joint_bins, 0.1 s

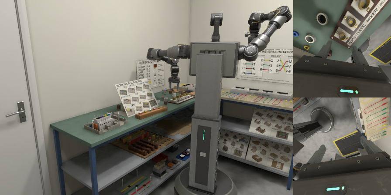R joints -30 146 61 116 -77 47 100, 421 -260 530, -1 0 -100, 90 -44 0, 110. L joints 78 76 -104 135 -73 -20 -28, 293 425 137, -1 0 -100, 9 -100 0, 65. Torso joints 901. Base. Camera -1810 -338 635, 86 44 -25, 45 -89 -1

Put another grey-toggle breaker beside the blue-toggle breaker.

127 128 127 127 128 128 127 255 128 127 128 127 128 128 128 151 128 153 128 122
